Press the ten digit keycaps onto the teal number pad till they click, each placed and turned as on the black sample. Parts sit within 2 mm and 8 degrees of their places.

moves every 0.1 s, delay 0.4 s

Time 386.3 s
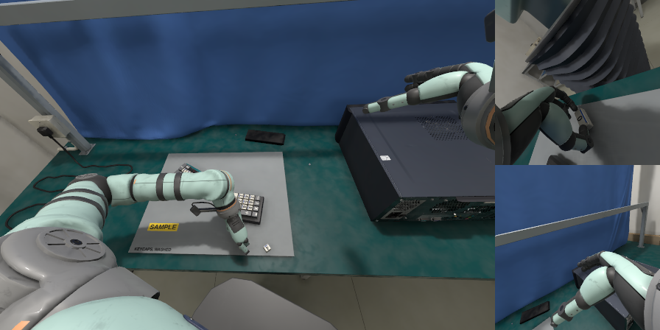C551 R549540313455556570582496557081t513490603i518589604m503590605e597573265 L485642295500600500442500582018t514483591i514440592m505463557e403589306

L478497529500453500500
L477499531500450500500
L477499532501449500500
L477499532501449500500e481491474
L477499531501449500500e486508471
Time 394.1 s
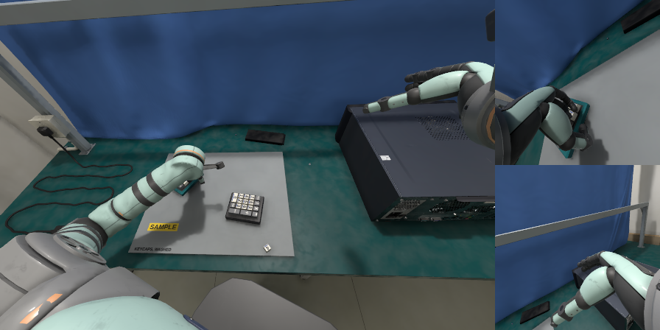C551 R549540313455556570582496557081t513490603i518589604m503590605e597573266 L451634346500600497535497406016t514481591i514440592m505463562e399604286

L535499464500552499500
L536498464500552499500
L535498465499552499500
L535498465499552499500
L535498465499552498500e525498532
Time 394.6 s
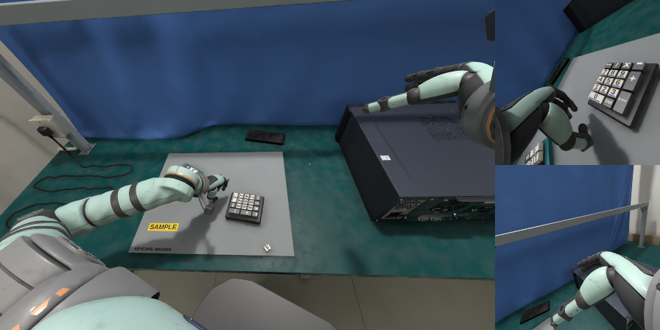C551 R549540313455556570582496557081t513490603i518589604m503590605e597573266 L470634327497600498441497419016t514481590i514440592m505463562e387591285

L535498465499552498500e534506533
L535498465499552499500e543511534
L535498465499551499500e552514533
L532498469499547499500e554512528
L527500473499540500500e551510522
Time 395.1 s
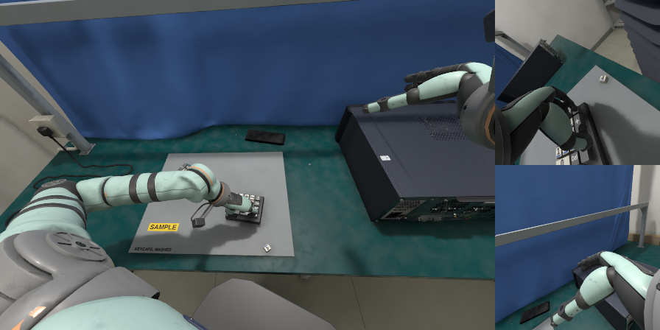C551 R549540313455556570582496557081t513490603i518589604m503590605e597573266 L489634309498600501400498505016t514481590i514440592m505463562e393585299

L518506482499526500500
L508510491499512500500
L502507496500504500500
hold
hold
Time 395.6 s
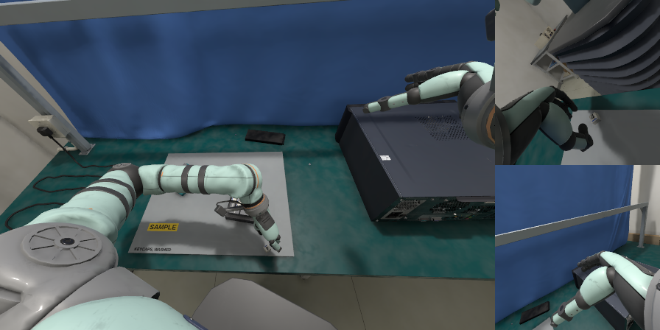C551 R549540313455556570582496556081t513490603i518589604m503590605e597572265 L504635293499600501434499575016t514481590i514440592m505463562e419591314

hold
hold
hold
hold
L499499500
hold
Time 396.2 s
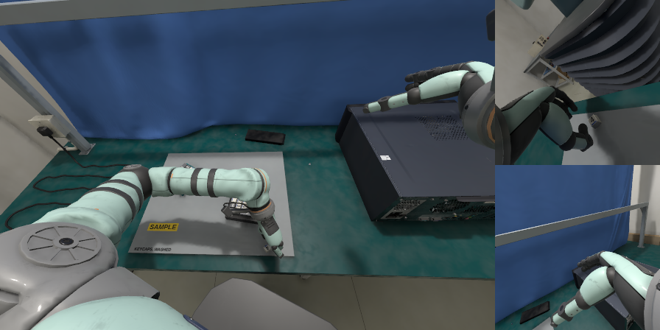C551 R549540313455556570582496557081t513490603i518589604m503590605e597572265 L507638291500600501443499582016t514481590i514440592m505463562e424593315

L500499499
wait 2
L498502497499502499500t500499500i500502499
L497506495499503499500t500497500i500504499m500500499
L498509496500502500500t500499500i500501500m500501500
L499510498t500497499i500503499m500500499
L500510498t500499500i500499500m500500501
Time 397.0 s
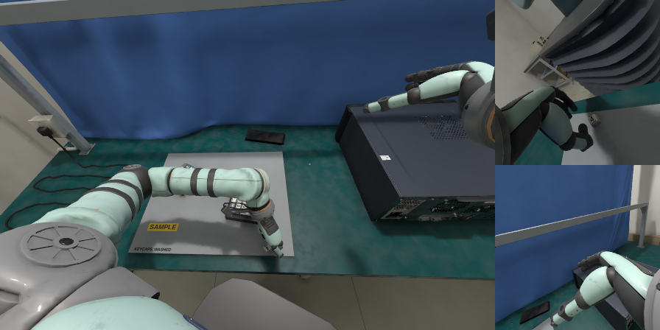C551 R549540313455556570582496557081t513490603i518589604m503590605e597572265 L506638291500600501442499582016t514481590i514440592m505463562e423593315

L500510499
L500506499t500501501i500499501
hold
hold
hold
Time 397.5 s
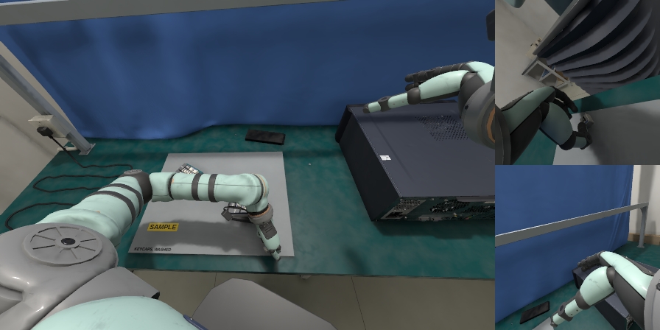C551 R549540313455556570582496557081t513490603i518589604m503590605e597572265 L506643290500600500445500583012t514479590i514443591m505463562e423596313

Lt500495500i500505500
hold
Li501505500
Li501505500
Li501505500
Lt500499500i500505500
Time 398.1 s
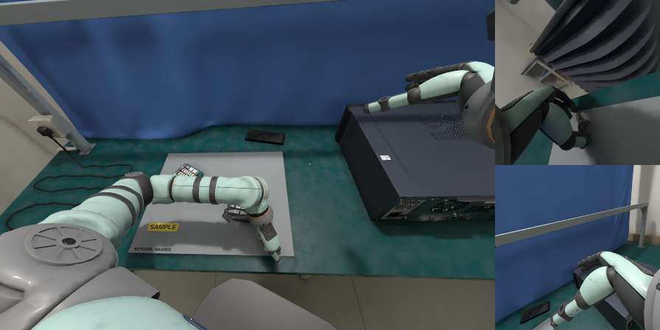C551 R549540313455556570582496557081t513490603i518589604m503590605e597572265 L506645290500600500445500583012t514478591i514443592m505463562e423597312

Lt501502499i500501499
Lt501499498i500502498m500500498
Lt501497498i501503498m500500497
Lt500496499
L500498499m500500497
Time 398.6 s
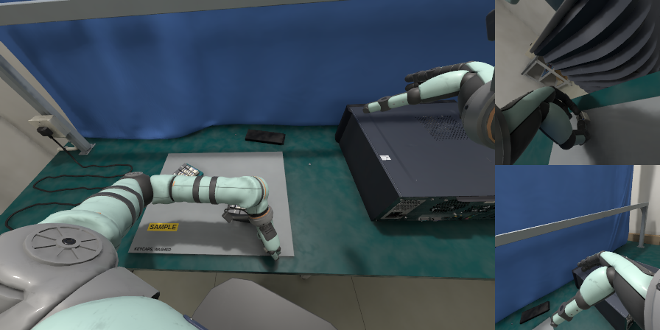C551 R549540313455556570582496557081t513490603i518589604m503590605e597572265 L506645290500600500445500583005t514474591i515450592m505463562e423597312

Li500504499m500500497
L500494499t500496499
L500487499m500500497
L497478501500501500500
L494469505500503500500
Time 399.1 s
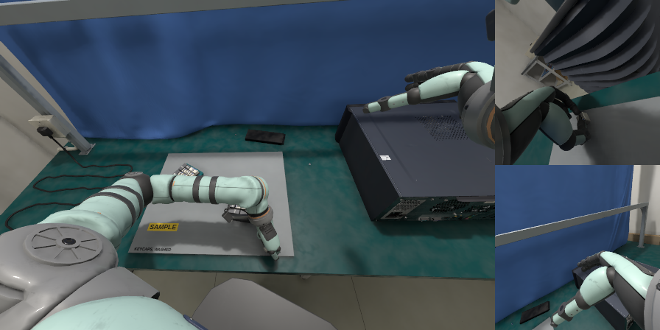C551 R549540313455556570582496557081t513490603i518589604m503590605e597572265 L506645290500600500445500583005t515474590i516450592m505463559e423597312

L485471512500507500500i501504498m500499498
L472482522500513500500
L462492531500517500500e479479502
L457497537500520500500e480481500
L454499539500521501500
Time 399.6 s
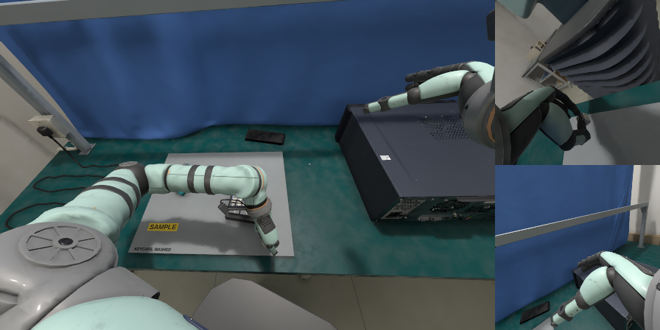C551 R549540313455556570582496557081t513490603i518589604m503590605e597572265 L503635292500600500448500585005t514474591i515451592m505463556e422591316

L454500539500521501500
L454500539500522501500
L453499539500522501500
L453499539501521501500
L453500539501521501500
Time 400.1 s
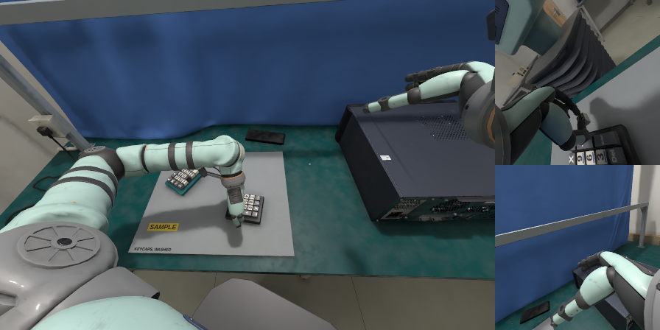C551 R549540313455556570582496557081t513490603i518589604m503590605e597572265 L482631311501600500480500598005t514474591i515451592m505462554e411579317

L453500539501522501500
L453499539501522501500
L458499535501520501500
L463499530501517501500
L473502522501513501500
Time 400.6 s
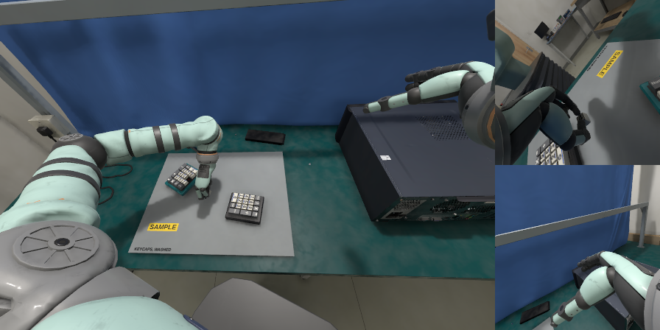C551 R549540313455556570582496557081t513490603i518589604m503590605e597572265 L458632330501600499516500599005t514474591i515451592m505462554e405569317

L486507511501507501500
L495508504
L498504500
hold
hold
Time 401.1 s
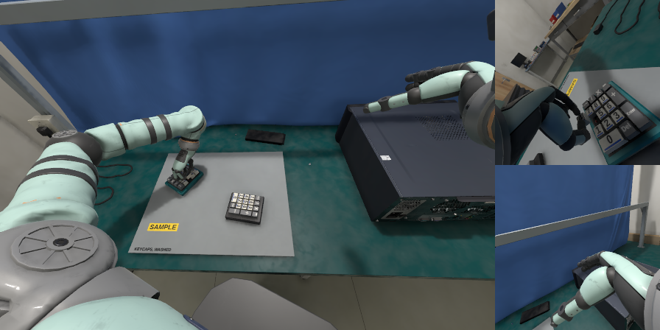C551 R549540313455556570582496557081t513490603i518589604m503590605e597572265 L437633349501600499548500587005t514474591i515451592m505462554e404567317

hold
hold
L501500499502500500500
L501502498503499499500
L500505498
L500506498501499500500
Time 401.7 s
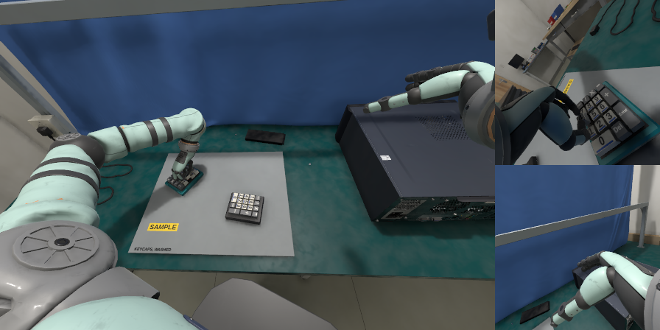C551 R549540313455556570582496557081t513490603i518589604m503590605e597572265 L436635350501600500549500587005t514474591i515451592m505462554e405569317

L501503499
hold
hold
hold
hold
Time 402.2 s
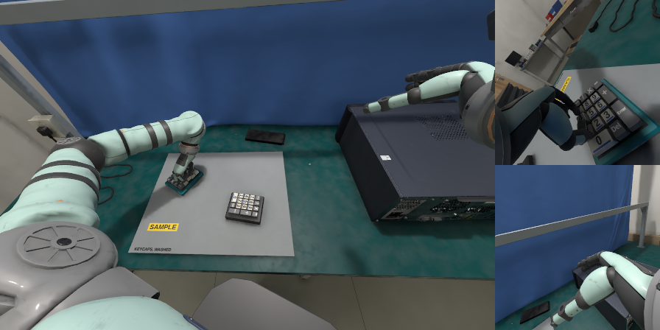C551 R549540313455556570582496557081t513490603i518589604m503590605e597572265 L436638349501600503548497588005t514474591i515451592m505462554e404571316

L500499499t500497499
Lt500499500i500501500
Lt500501500i500499500
L500497498t500502500i500498500
L501492498501500500500t500503500i500497500
L502488498502500499500t500501500i499496500m500501503
L502490498t500499500m500501505
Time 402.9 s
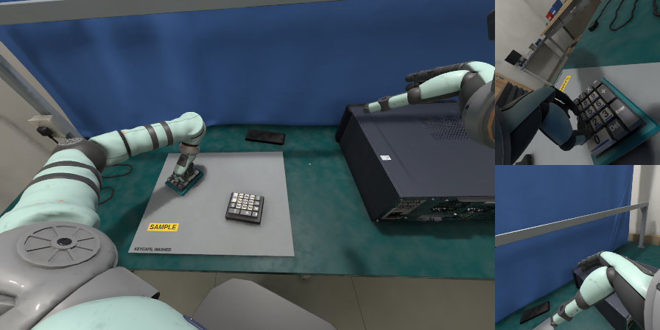C551 R549540313455556570582496557081t513490603i518589604m503590605e597572265 L436638350501600503548497588005t514475591i515451592m505462554e404571316

Lm500501506
Lm500500505
hold
L501499499t500497500i500503500m500500503
L502502500t500495500i501506500
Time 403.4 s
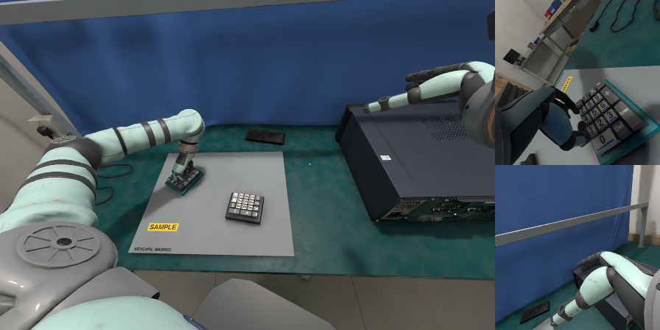C551 R549540313455556570582496557081t513490603i518589604m503590605e597572265 L436635349502600505548495588009t514476591i515447592m505463556e403569316

L502505501m500500501
L501504501i501506500
L501502500i500506500
L500502499t500498499i500506499
L500504498t500497500e503509498
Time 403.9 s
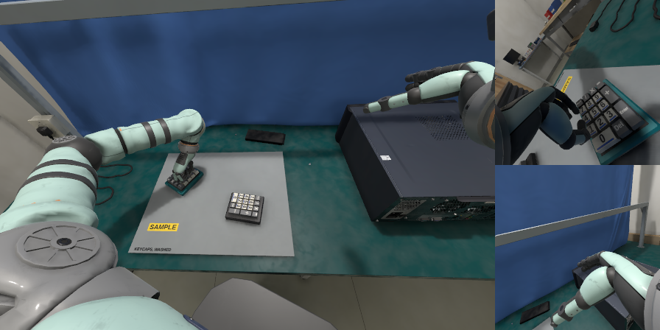C551 R549540313455556570582496557081t513490603i518589604m503590605e597572265 L437636350502600504548495588005t514473591i515448592m505463562e403569316

L499508499t500496500
L498512499t500496500i500500501
L498513499
L498509500
L499495500
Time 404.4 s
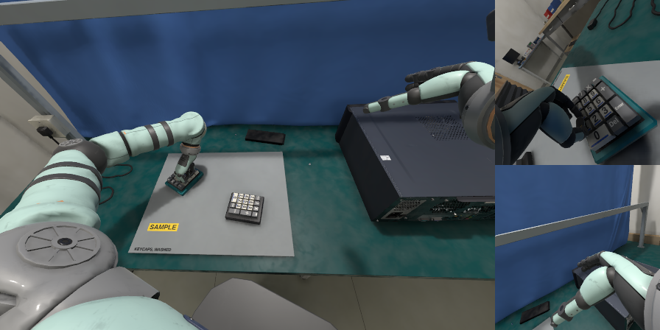C551 R549540313455556570582496557081t513490603i518589604m503590605e597573265 L437639350502600504548495588000t514469590i516458591m505463562e405572316

L500481499
L501480499t500496500
Lt501498498i501503498m500500499
Lt501496497i501505497m500500497
hold
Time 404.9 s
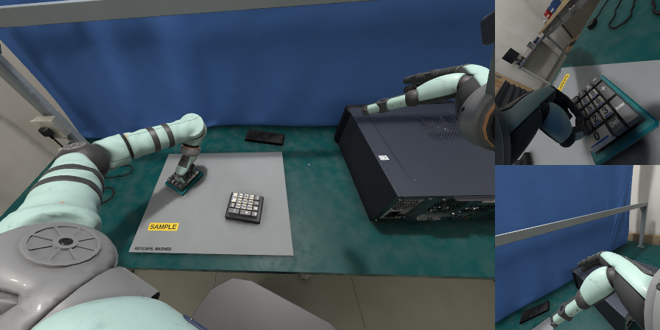C550 R549540314455556570582497557081t513490603i518589604m503590605e596574266 L436639351502600505548495588000t514467590i516457591m505463562e404573316

L500497499i500504498
L501488499t500503501i499496500
L503477496503500500500t499515503i497482502m500500502
L510463487514499499500t498522503i497476502
L518454477525498498500t499522501i497476501
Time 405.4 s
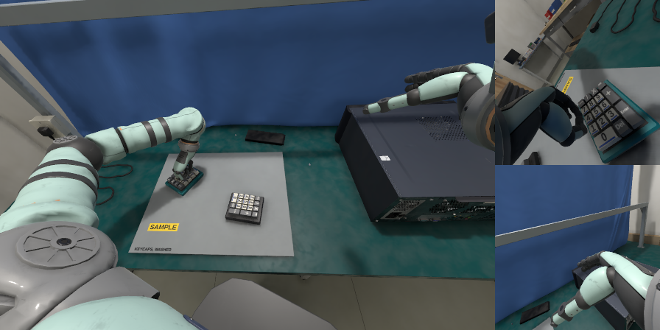C550 R549540313455556570582496557081t513490603i518589604m503590605e597573266 L437634350502600505548495588000t514466590i517458591m506463560e404569316

L526465467535498497500t499513499m500500502
L530482462541500498500t500507498m500500501
L526493469534501498500t500503499
L518498481522501497500
L509500491511501498500
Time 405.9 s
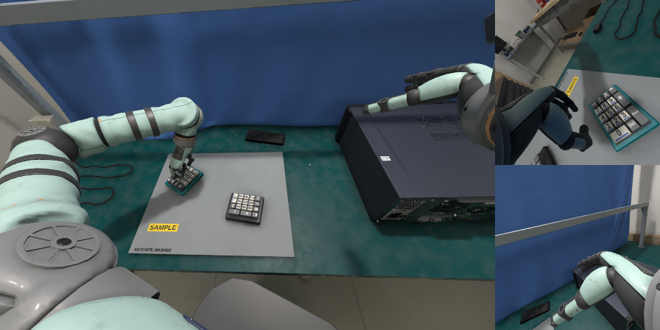C551 R549540313455556569582496557081t513490603i518589604m503590605e597573265 L440622347503598520547481586017t513481593i514440593m506463561e396559312

L503499496
hold
hold
hold
hold
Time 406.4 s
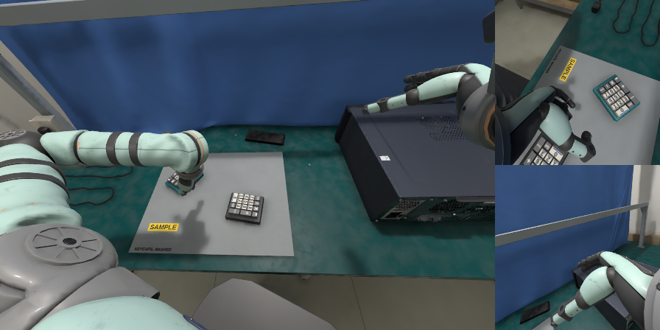C550 R549540314455556570582496557081t513490603i518589604m503590605e596573266 L452615335506571570546436561032t513492592i513430593m506463562e393559309

hold
hold
hold
hold
hold
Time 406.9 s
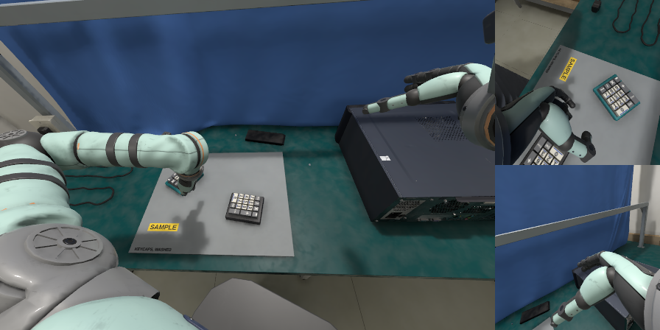C550 R549540313455556570582496557081t513490603i518589604m503590605e597573266 L453615335507571571546435561032t513492592i513430593m506463562e393559309

hold
hold
hold
hold
hold
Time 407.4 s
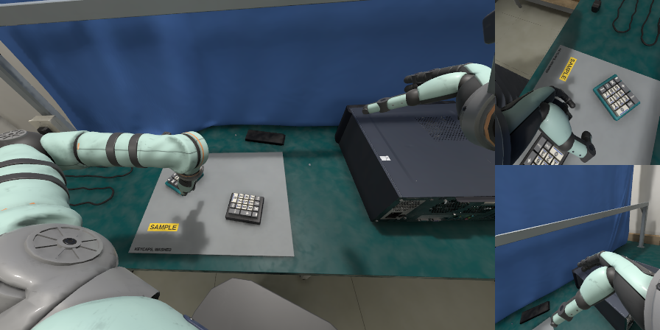C551 R549540313455556570582496557081t513490603i518589604m503590605e597573266 L453615335507571570546435561032t513492592i513430593m506463562e393559309

done
